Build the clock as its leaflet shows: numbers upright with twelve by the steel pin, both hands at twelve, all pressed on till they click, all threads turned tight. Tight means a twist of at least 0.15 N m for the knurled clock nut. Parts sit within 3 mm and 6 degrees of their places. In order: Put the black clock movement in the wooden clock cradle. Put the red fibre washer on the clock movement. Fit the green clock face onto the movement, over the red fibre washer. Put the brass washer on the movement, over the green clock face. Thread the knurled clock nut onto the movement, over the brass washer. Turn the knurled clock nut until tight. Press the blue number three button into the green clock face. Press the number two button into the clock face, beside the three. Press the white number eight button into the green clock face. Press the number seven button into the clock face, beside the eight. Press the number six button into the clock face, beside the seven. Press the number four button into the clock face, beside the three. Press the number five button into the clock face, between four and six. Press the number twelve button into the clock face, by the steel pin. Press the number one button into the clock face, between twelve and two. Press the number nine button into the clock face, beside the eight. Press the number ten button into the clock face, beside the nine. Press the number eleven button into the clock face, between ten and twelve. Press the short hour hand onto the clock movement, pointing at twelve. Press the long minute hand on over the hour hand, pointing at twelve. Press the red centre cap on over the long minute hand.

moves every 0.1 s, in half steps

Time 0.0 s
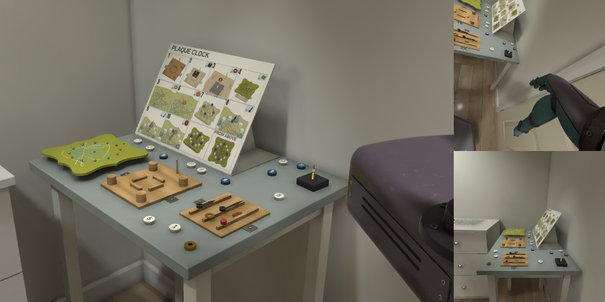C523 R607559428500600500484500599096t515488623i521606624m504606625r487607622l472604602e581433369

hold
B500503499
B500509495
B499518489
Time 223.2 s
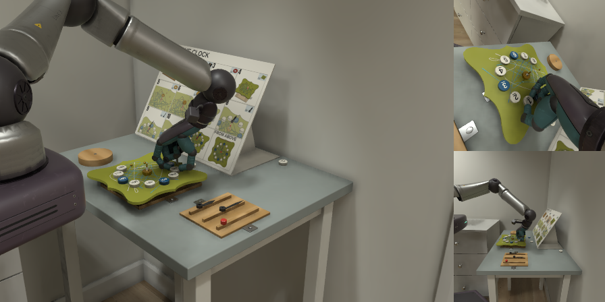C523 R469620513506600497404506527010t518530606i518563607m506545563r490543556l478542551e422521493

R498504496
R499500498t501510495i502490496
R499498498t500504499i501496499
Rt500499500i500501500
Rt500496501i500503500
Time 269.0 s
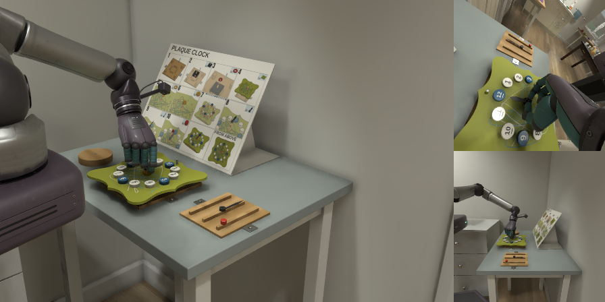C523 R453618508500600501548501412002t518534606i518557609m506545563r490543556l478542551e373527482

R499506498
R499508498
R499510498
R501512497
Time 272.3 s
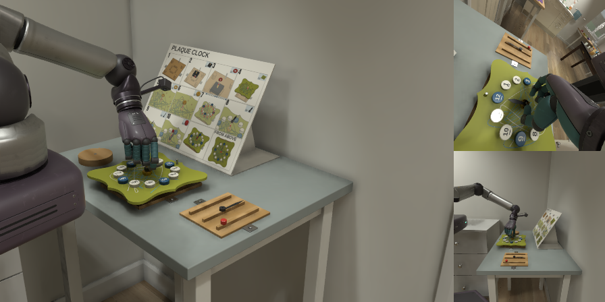C523 R454614507500600501548501412012t517528606i518566607m506544574r490541566l479539560e373526482

R557462458
R581472440500498500500
R597484427
R605492420
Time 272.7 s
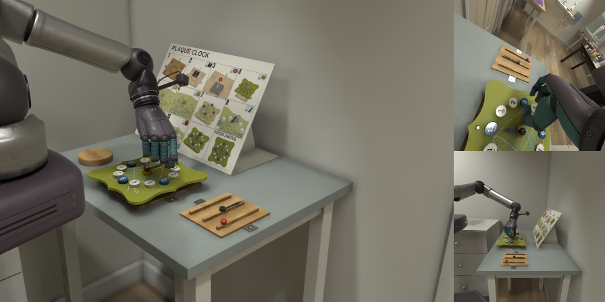C523 R467610498500600501549501413012t517528606i518566607m506544574r490541566l479539560e377522484

R605496418
R605500418
R602502420499500498500
R598508424
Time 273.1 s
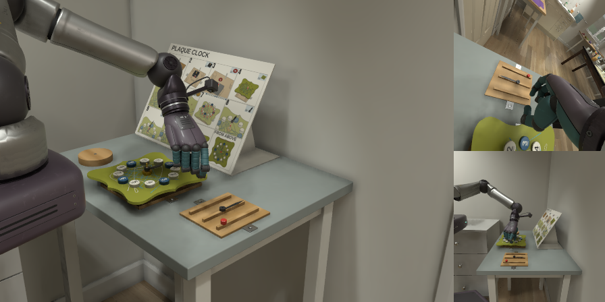C523 R484610485500600501549501413012t517528606i518566607m506544574r490541566l479539560e389521488

R587518434
R572530445
R552538458
R535542472
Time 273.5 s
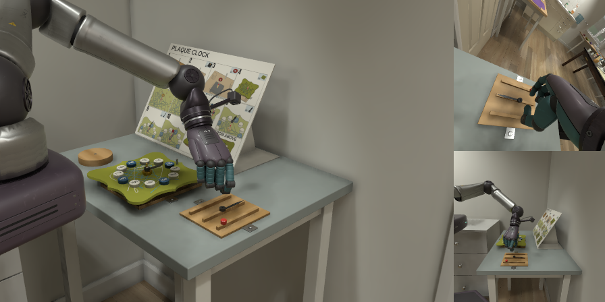C523 R495614477500600501549501413012t517528606i518566607m506544574r490541566l479539560e400523492

R518536483
R509528491
R503516496500498500500
R501508497
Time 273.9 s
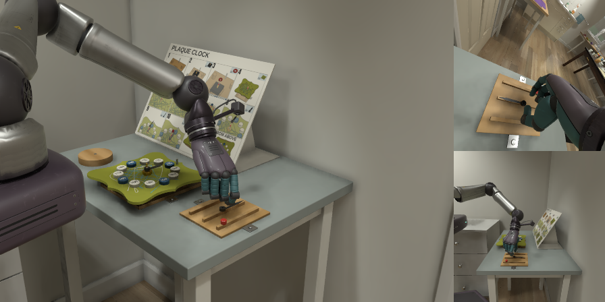C523 R498620475500600501549501413012t517528606i518566607m506544574r490541566l479539560e403526493

hold
hold
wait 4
R501506497
R503514496
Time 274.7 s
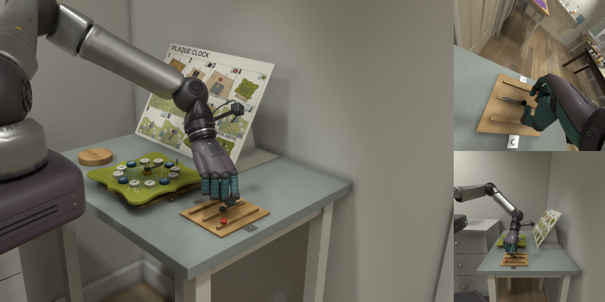C523 R498620475500600501550500413012t517528606i518566607m506544574r490541566l479539560e403526493

R503524496498502501500
R503528496
R501526497
R500520496500500500500
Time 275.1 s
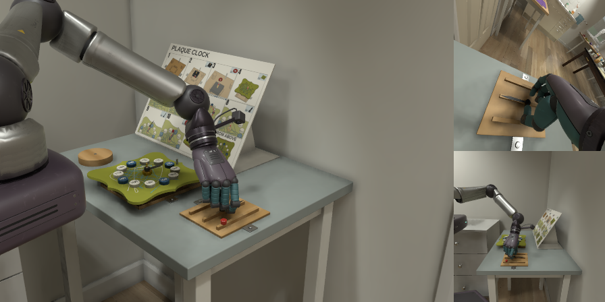C523 R498625475500600500549500413012t517528606i518566607m506544574r490541566l479539560e405530494

hold
R501504497t500505500i500495500
hold
Ri500495500
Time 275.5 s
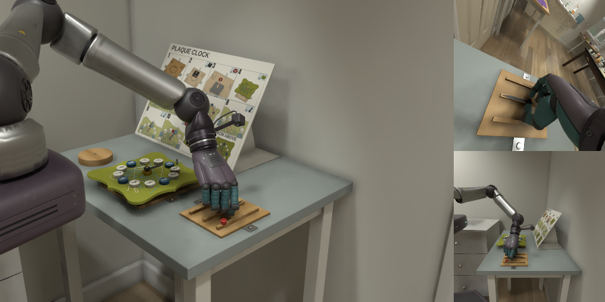C523 R498626475500600500549500413006t517532607i518562608m506544574r490541566l479539560e405530495

Rt500502500i501495500
Ri501495500
Rt500502500i501495500
Rt500499499i500499499
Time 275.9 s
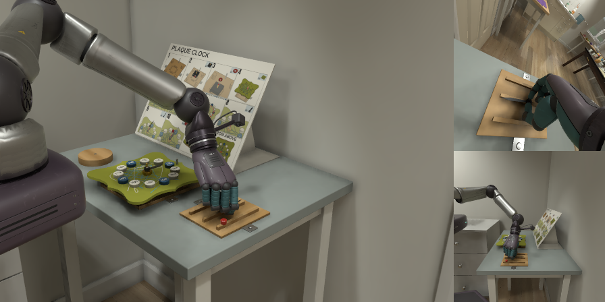C523 R498626475500600500549500413003t517533607i519558608m506544574r490541566l479539560e405530495

Rt500503497i500497497m500500498r500500498l500500498
Rt501507496i501494496m500500497r500500497
R501494497t501508496i501493496m500500497l501500497
R501486497t501508496i502491496m500500497r500500497
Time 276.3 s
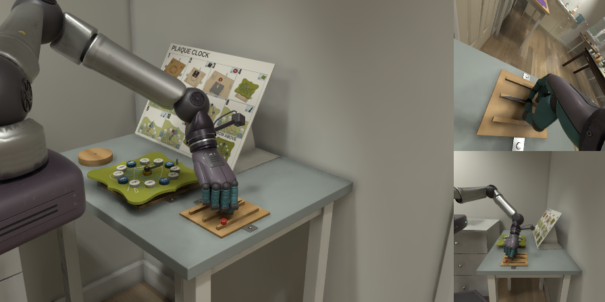C523 R498626475500600500549500413002t518534606i518558607m507544571r490541563l479539557e405530494

R499472498m500500497r500500497l501500498
R496458502m500500497l500500498
R485442510t501508496m500500497r500500497l500500498
R465430524
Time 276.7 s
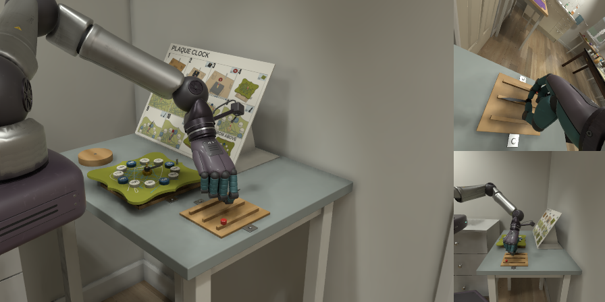C523 R497619476500600500549500413002t518534606i519557608m507544567r491541560l479540554e403527493

R441432541m500500497r499500497l500501498
R416450559
R401470570m500500497r500501498l500501498e410498472
R392486577e414506472
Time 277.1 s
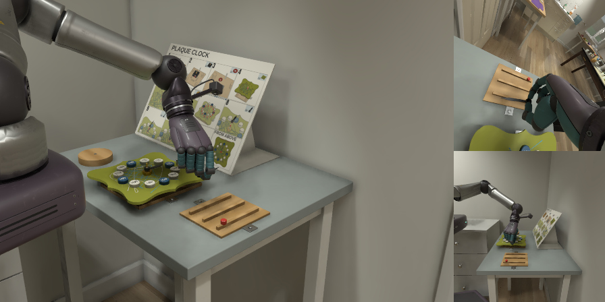C523 R483611486500600500549500413002t518534606i519557608m507544564r490541557l479541552e391522489

R393494579
R393498576i501491495m500501499r499501499l500501499
R400500572
R409500563
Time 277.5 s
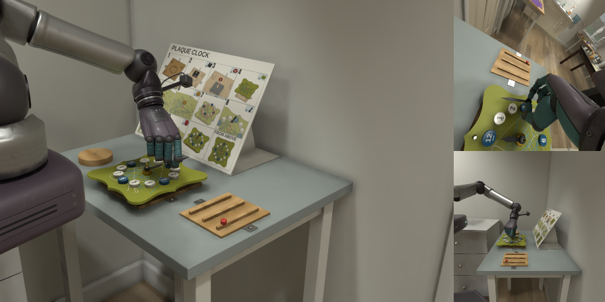C523 R465610499500600500549500413002t518534606i519557608m507545563r490542556l478542551e378523484

R422500554
R437500543
R453500535
R467500523
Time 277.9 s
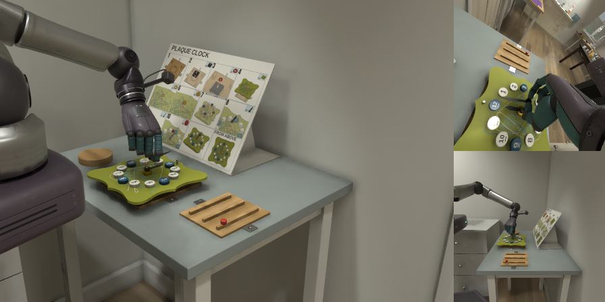C523 R455610506500600500549500413002t518534606i519557608m507545563r490542556l478542551e373524482

R478498514
hold
hold
hold
hold
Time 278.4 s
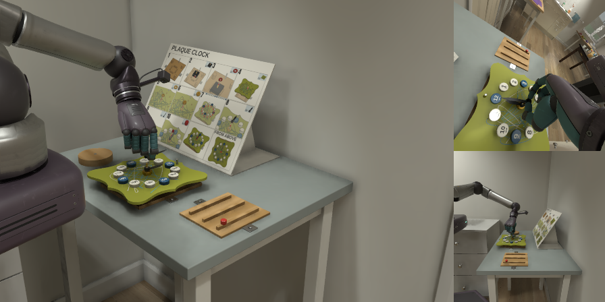C523 R453610508500600500549500413002t518534606i519557608m507545563r490542556l478542551e372524481

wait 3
R501500497500504500500
R501504497500506500500
R499506498500512500500
R498508496500514500500
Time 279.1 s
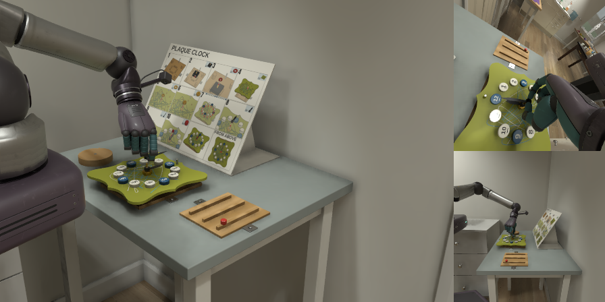C523 R453611508500600500545500411002t518534606i519557608m507545563r490542556l478542551e373524482

R499508498500516500500
R499508498500514500500
R499510498500510500500
R499512498
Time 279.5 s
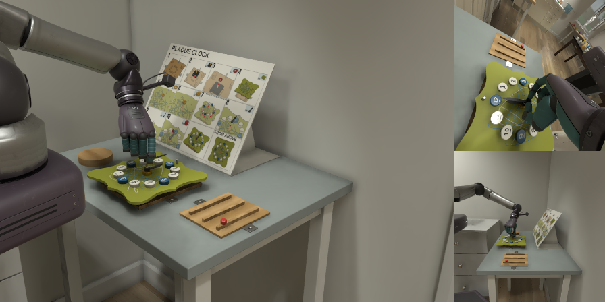C523 R453613508500600499539499408002t518534606i519557608m507545563r490542556l478542551e375526483

R501512497
R501510497
R501506497
R501504497
